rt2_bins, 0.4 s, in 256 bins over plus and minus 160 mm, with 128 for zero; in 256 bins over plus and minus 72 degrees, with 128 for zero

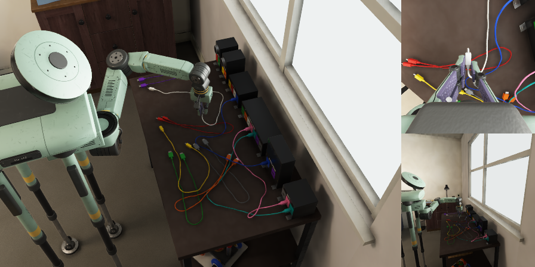R 666 117 96, 7 10 -99, 83 -56 0, 11. Base. Camera 276 -1103 1483, 19 61 -77, 95 -33 -3

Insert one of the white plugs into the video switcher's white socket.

0 157 97 126 128 128 71 254 128 128 128
